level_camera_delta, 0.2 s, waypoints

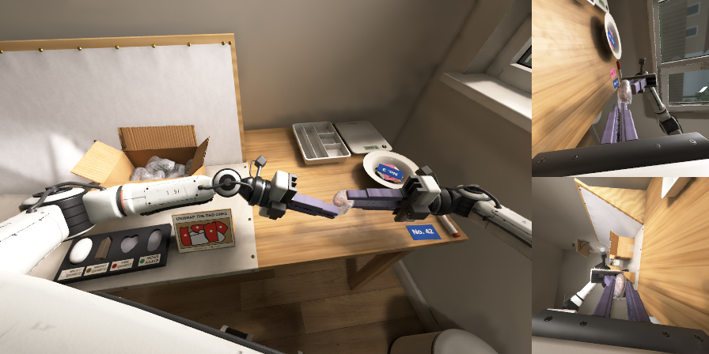R 213 405 290, -99 10 9, 10 99 -1, 24. L 159 415 260, 95 30 -9, 30 -95 -3, 5. Base. Head 15 48. Camera 530, 0 74 67, 100 0 0

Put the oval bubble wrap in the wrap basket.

R501504500500501500510 L501495498500500500495 B500500500
